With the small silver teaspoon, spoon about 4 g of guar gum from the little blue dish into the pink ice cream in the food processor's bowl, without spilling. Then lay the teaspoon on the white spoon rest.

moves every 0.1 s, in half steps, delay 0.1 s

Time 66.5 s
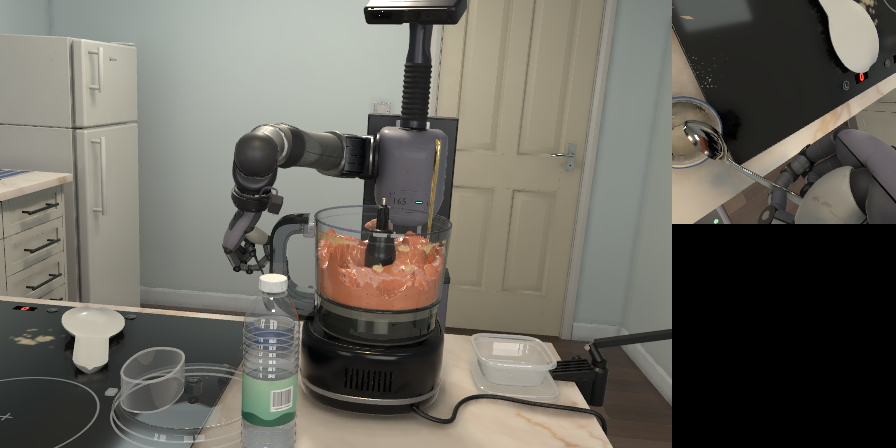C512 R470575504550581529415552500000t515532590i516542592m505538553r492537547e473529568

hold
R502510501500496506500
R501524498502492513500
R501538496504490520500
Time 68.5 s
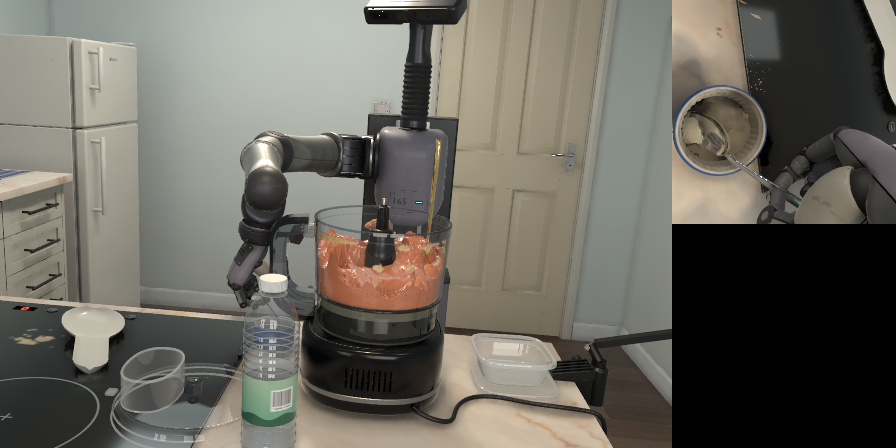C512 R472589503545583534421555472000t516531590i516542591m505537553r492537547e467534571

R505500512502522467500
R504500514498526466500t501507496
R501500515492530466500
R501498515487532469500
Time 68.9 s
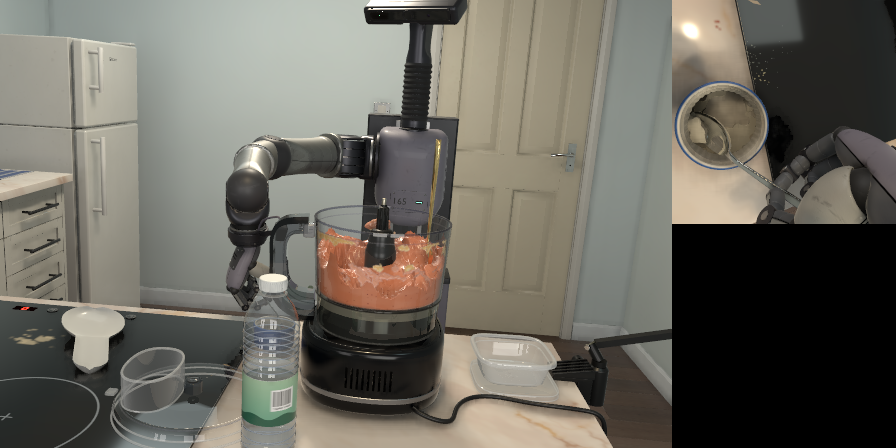C512 R473590504563573529429568481000t516532590i516542591m505537553r492537547e463536573

R501498515482534469500
R504496514480534471500
R505494512478534470500
R508490509478532470500
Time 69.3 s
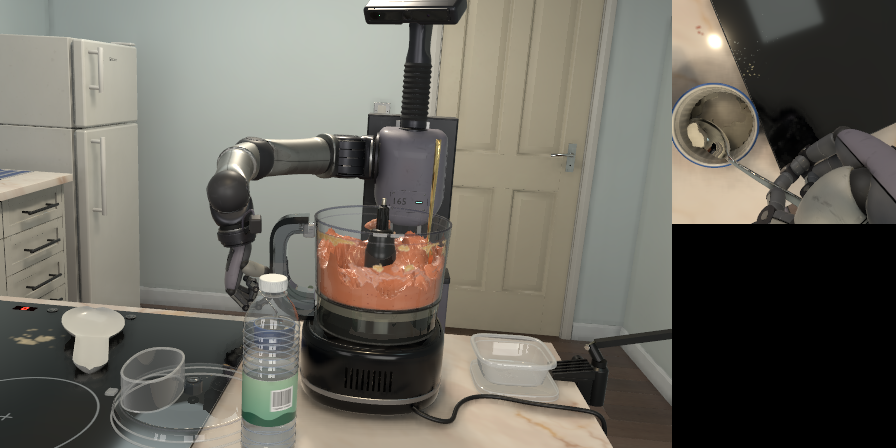C512 R474589505578562509439578487000t516532590i516542591m505537553r492537547e453538583

R510488507481532469500
R512486508481532469500
R512484508483532467500
R512484508482532469500
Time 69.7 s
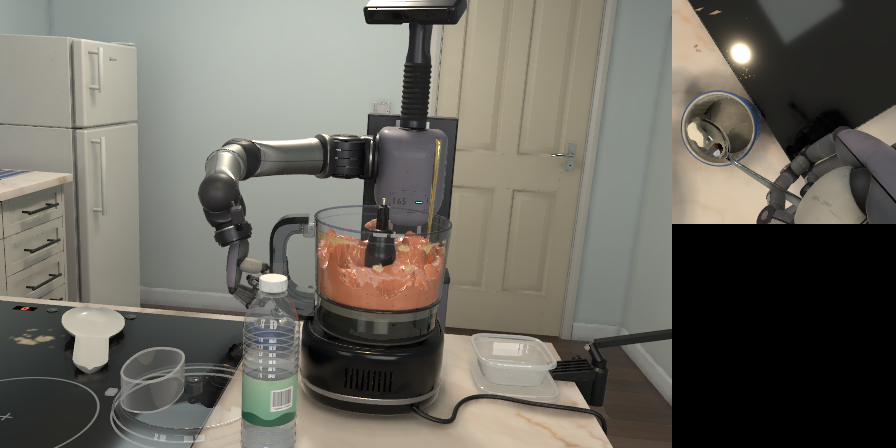C512 R476587506587547487451586487000t516532590i516542591m505537553r492537547e446540592

R511486506486528472500
R509488505490520480500
hold
R504496501
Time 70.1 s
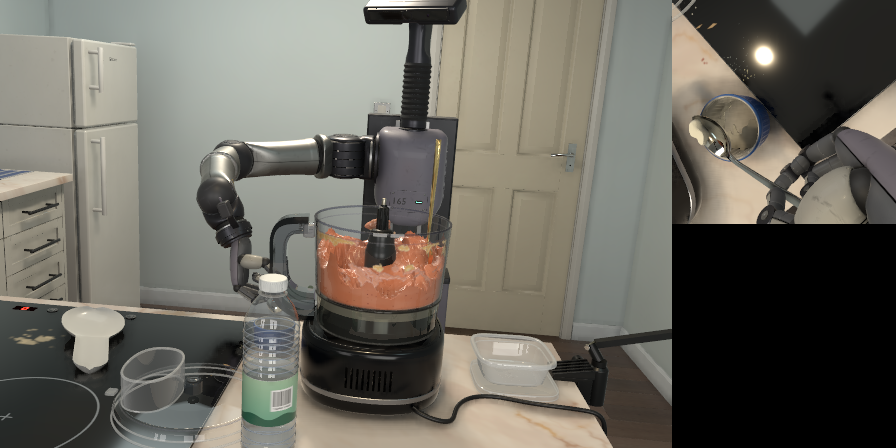C512 R477585506590533471462592487000t516532590i516542591m505537553r492537547e442541598

hold
hold
hold
hold
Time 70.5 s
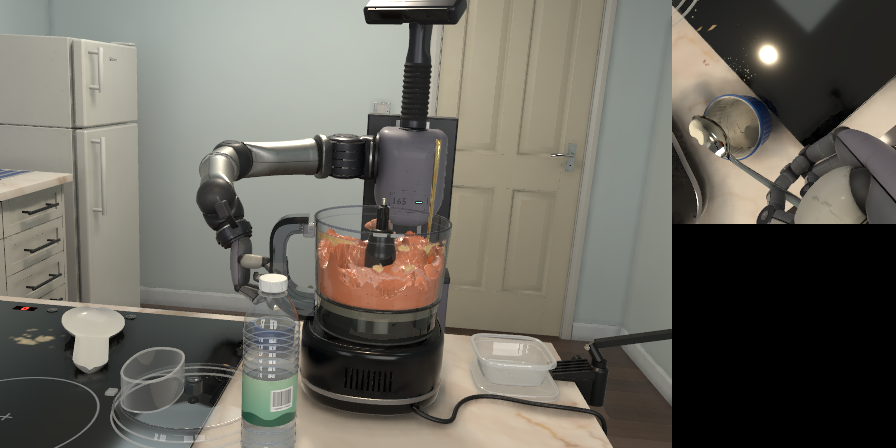C512 R477585506590532470463592487000t516532590i516542591m505537553r492537547e442541598

Rt500507497
R500500500
hold
hold
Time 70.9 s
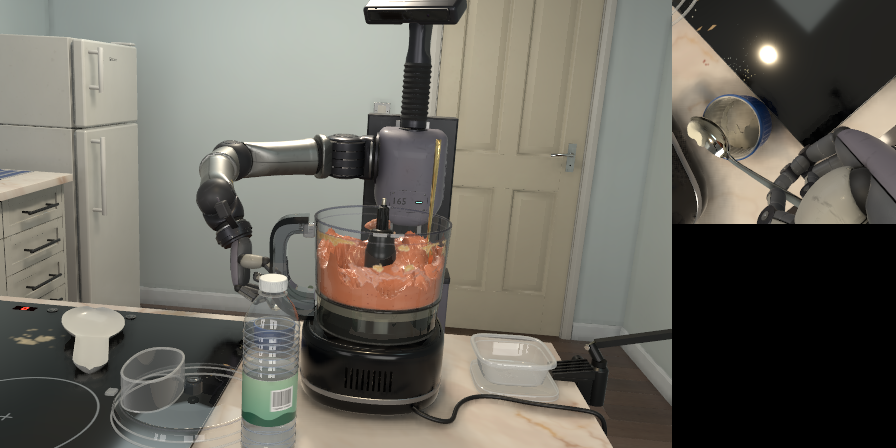C512 R477585506590532470463592487000t515532590i516542591m505537553r492537547e442541598

hold
R510490501495510490500
R519484500490522480500
R525476502486530472500
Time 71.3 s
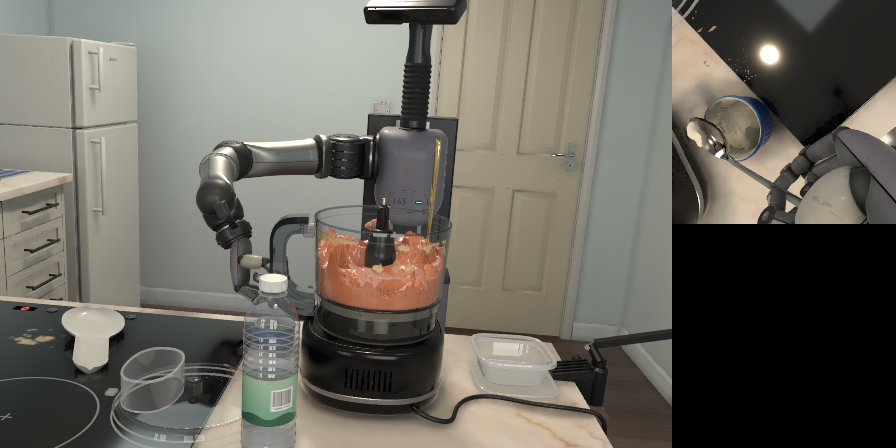C512 R478584505590527466467593487000t515532590i516542591m505537553r492537547e442542600

R527474500484534470500
R525472500484534470500
R526470498484534470500
R527462494484536472500
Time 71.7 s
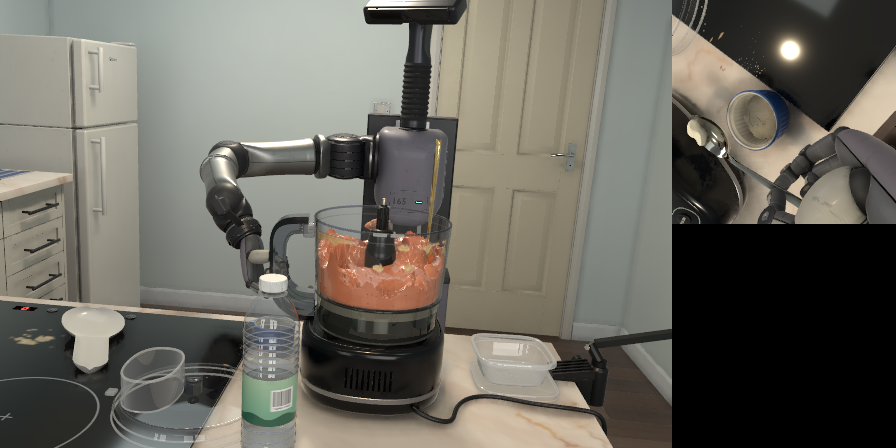C512 R482579505585508447480597483000t515532590i516542591m505537553r492537547e439542606

R530452491485538474500
R532434485486540479500
R535418482486542483500
R537404476489544488500
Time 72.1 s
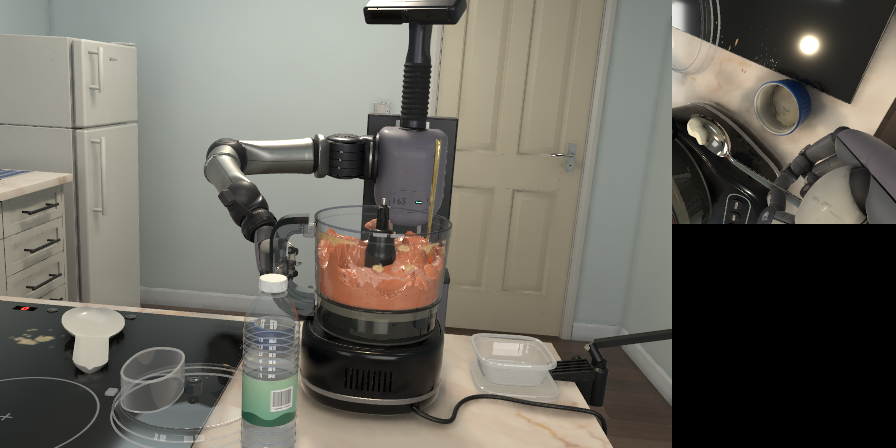C512 R486569502571493430488597479000t515532590i516542591m505537553r492537547e438540609

R540398473491546489500e507472479
R544398472492548491500e510474469
R547402471494550494500e516480455
R555412471493550496500e526476439
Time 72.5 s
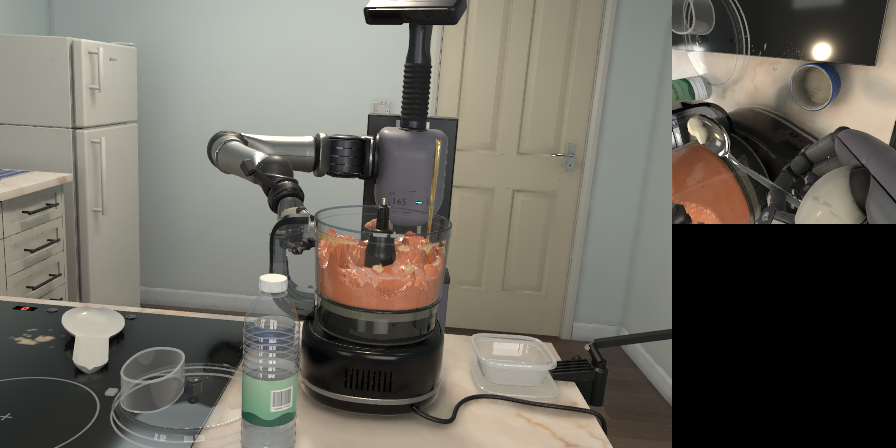C512 R492553497550487414487597478000t515532590i516542591m505537553r492537547e439536605

R563424472495550496500e537474424
R575438475497550497500e549474411
R581448477499552496500
R586454479501552496500
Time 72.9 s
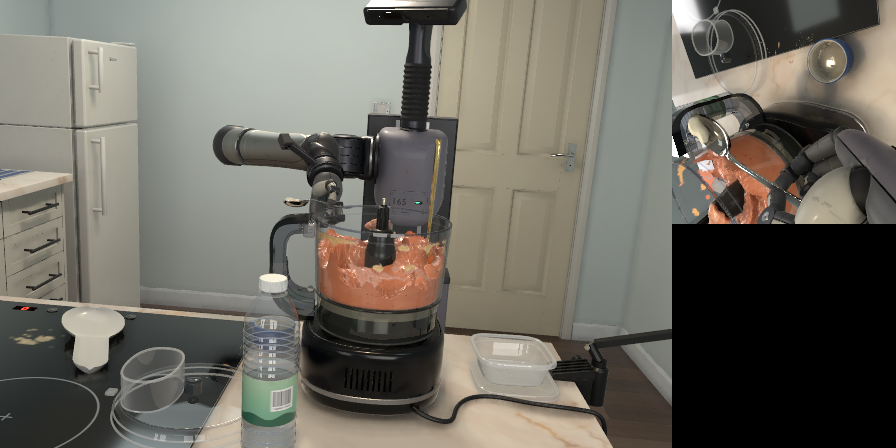C512 R502542492525485404483597481000t515532590i516542591m505537553r492537547e447532591

R589458478501550496500
R589460476503550499500
R588460473503548497500
R587458465509546492500
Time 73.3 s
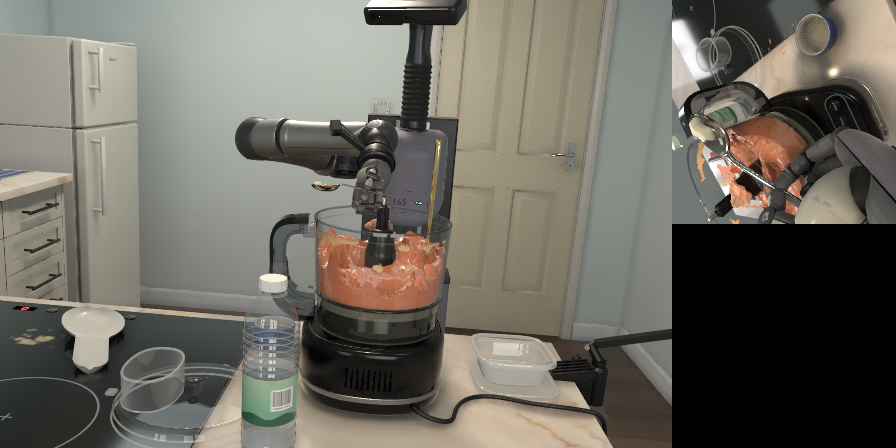C512 R515536488497486401480597487000t515532590i516542591m505537553r492537547e464525575

R582458454515540486500
R568462444524528478500
R552466437528516471500
R531470441526508464500
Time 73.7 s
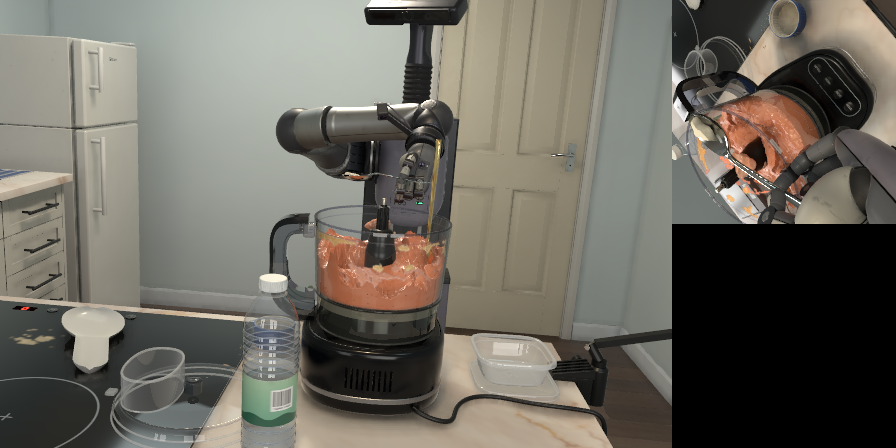C512 R526530479477499403489599501000t515532590i516542591m505537553r492537547e485520565

R518474451523502461500
R506476466518500457500
R500478479514498454500
R495480490511500453500
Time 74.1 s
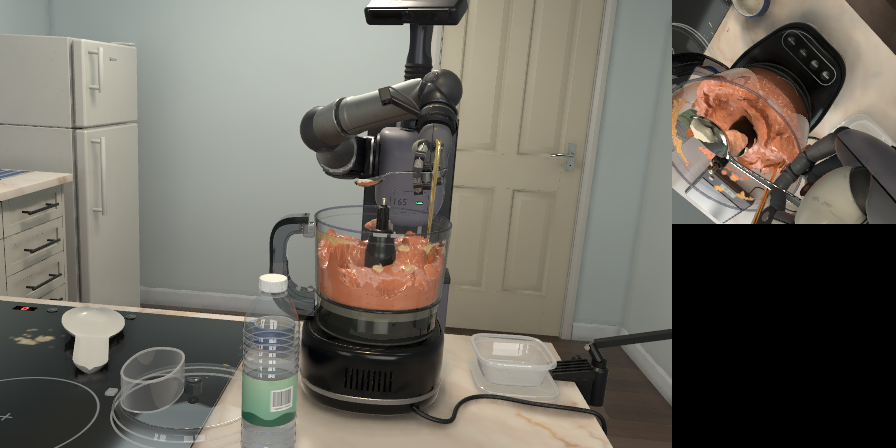C512 R528527472478516404513598514000t515532590i516542591m505537553r492537547e493519563

R493480496509500452500
R492480499507500452500
R492480499507500452500
R489482501507500452500
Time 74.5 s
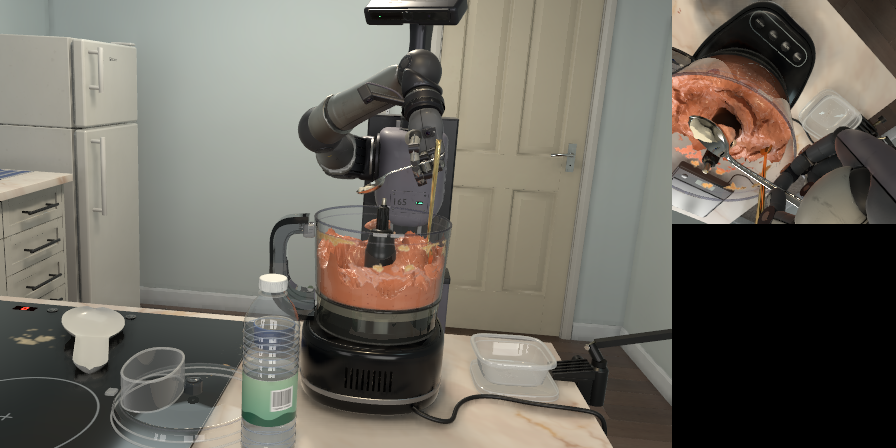C512 R527524471484526405539590519000t515532590i516542591m505537553r492537547e490520564

R487484500507500452500
R484484499507500452500
R480484498507502452500
R478486497507504452500
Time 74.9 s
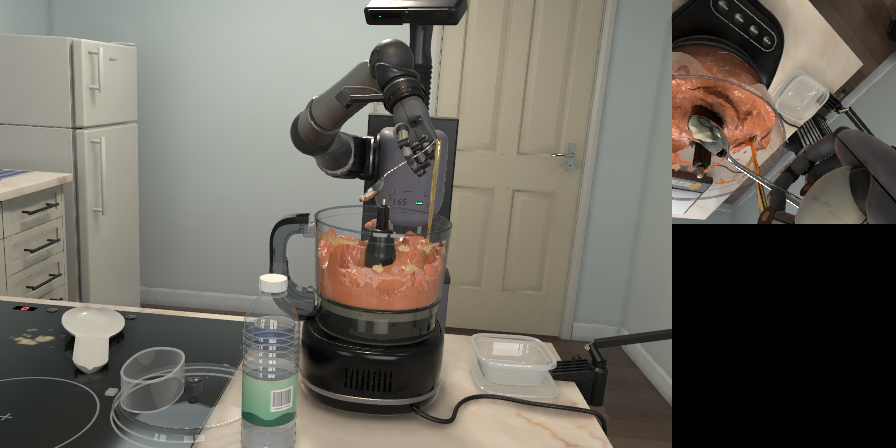C512 R525522471492534406562575522000t515532590i516542591m505537553r492537547e487522564

R476488497506504454500
R475490498506504454500
R473490498506504454500
R471490497507504452500
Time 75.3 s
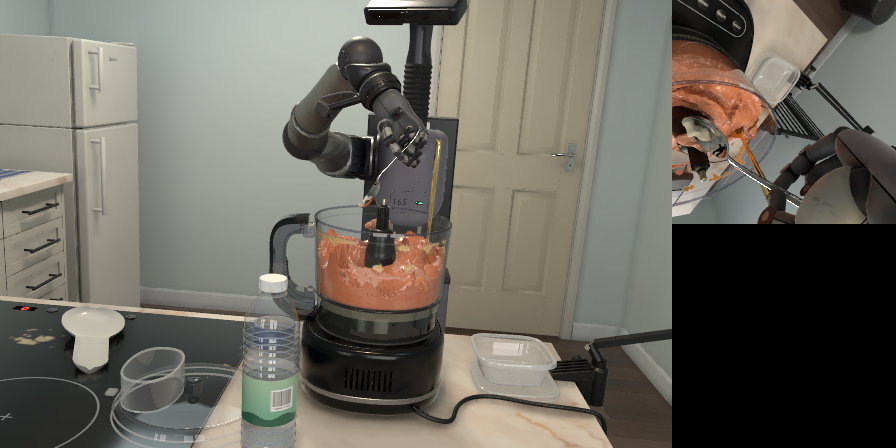C512 R520521470500539408580555523000t515532590i516542591m505537553r492537547e483524565

R473488498505506451500
R473490498505506451500
R473490498505506451500e470516507
R471490497507504452500e474512509
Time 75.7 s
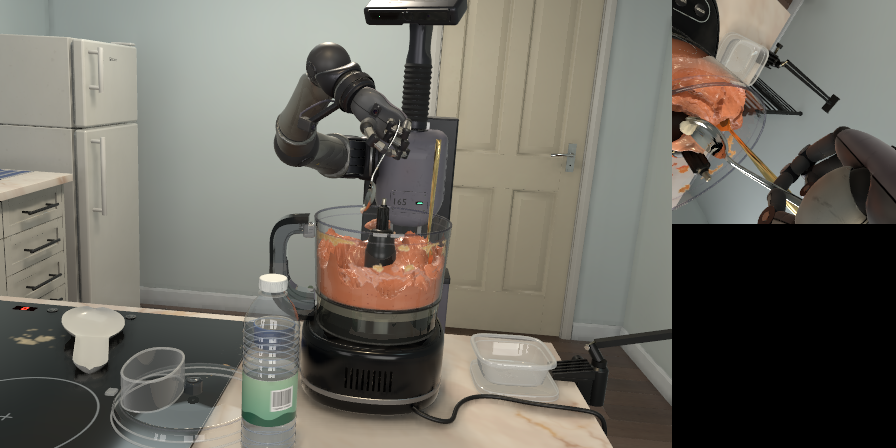C512 R516520469508541409593530522000t515532590i516542591m505537553r492537547e479528565

R474490496506504456500e476508509
R482492498504502468500
hold
hold
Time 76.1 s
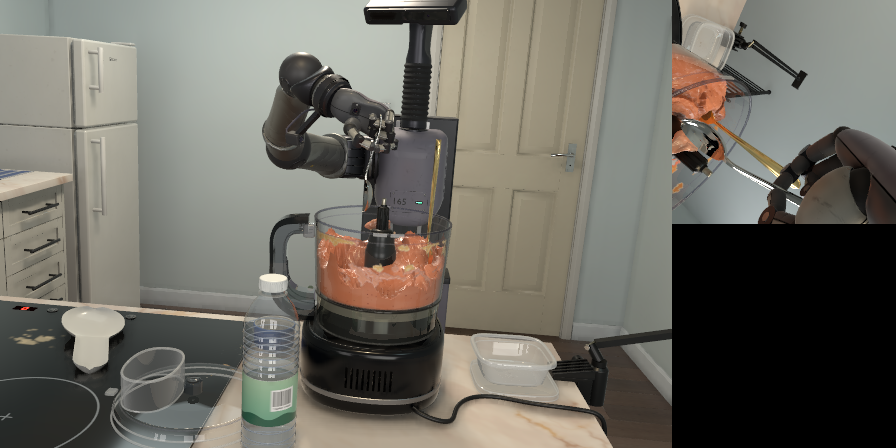C512 R512519469515541410597510521000t515532590i516542591m505537553r492537547e476529567

hold
hold
hold
hold
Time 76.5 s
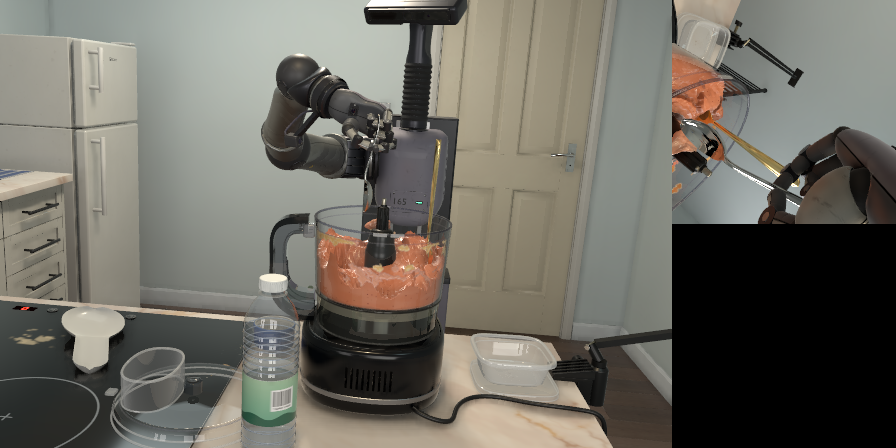C512 R512519469515541410597509521000t515532590i516542591m505537553r492537547e475529567

R505496504
hold
hold
R503498503
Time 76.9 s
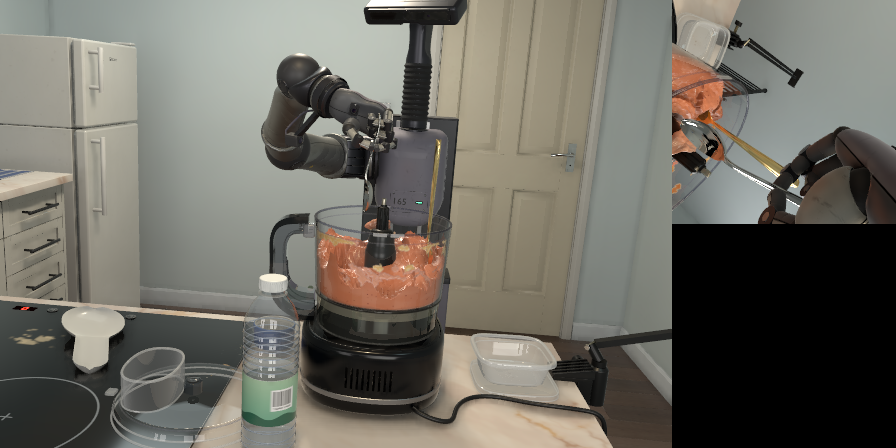C512 R513518469515541410597509521000t515532590i516542591m505537553r492537547e475529567

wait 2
R507490513501496511500
R513484525500492521500
R517476539500486534500
R518474548498482539500
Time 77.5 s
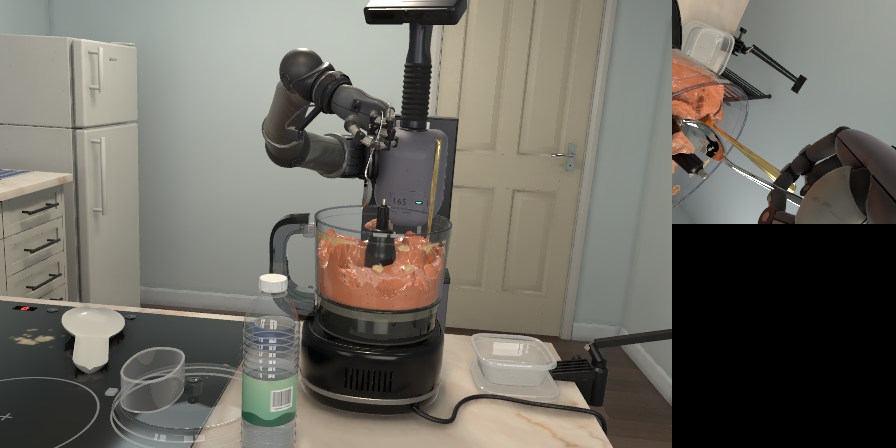C512 R514517471515543411595518524000t515532590i516542591m505537553r492537547e475527567

R516480555499476542500
R512488562500472540500
R509500572501468538500
R502508578499464535500
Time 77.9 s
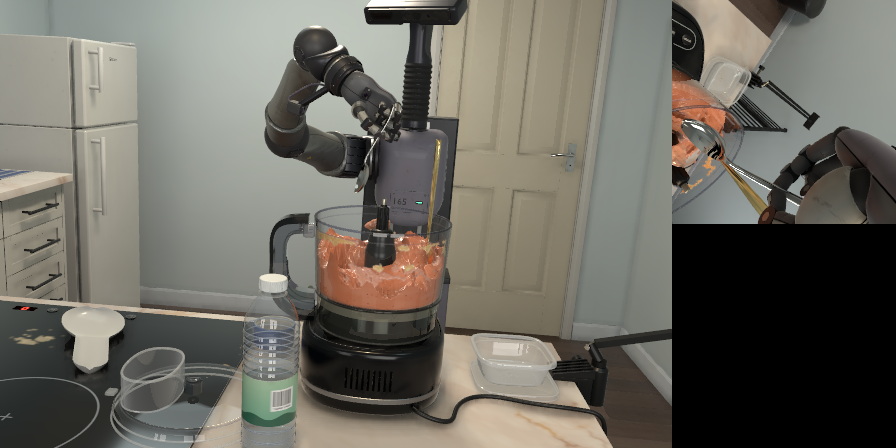C512 R516515481518545413584539537000t515532590i516542591m505537553r492537547e474523569

R499516584499464535500
R497520583500462534500
R496522578500460532500
R492526571501460530500
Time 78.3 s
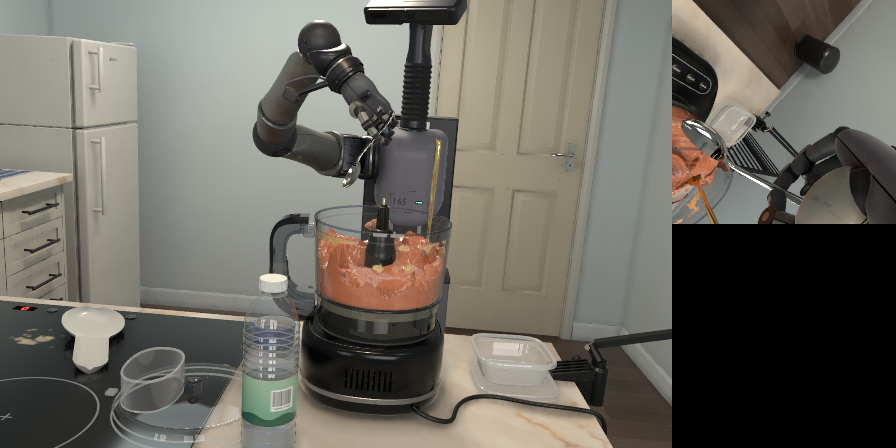C512 R515518494526549417566554553000t515532590i516542591m505537553r492537547e467524573

R482530557500458527500
R472534542498456525500
R465538525497454522500
R460542513498454518500e489502507
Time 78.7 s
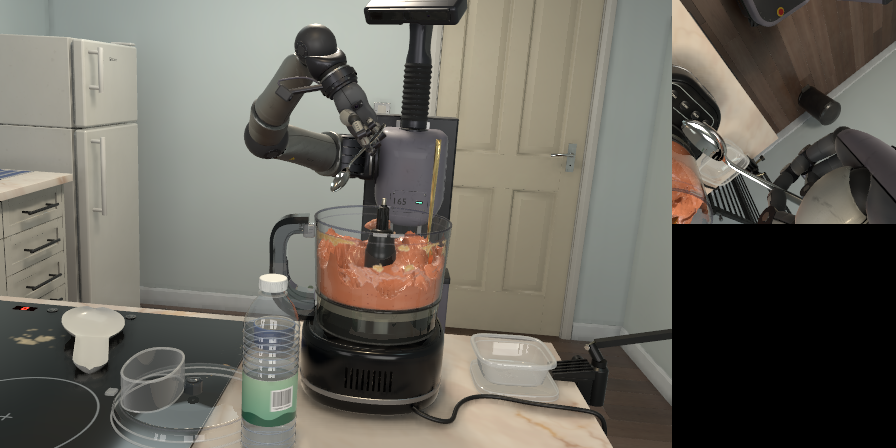C512 R511524502538553424542563565000t515532590i516542591m505537553r492537547e463526575

R456544507498454518500
R455544504499452516500
R455544504498452518500e499496502
R455544503499452516500e501494503
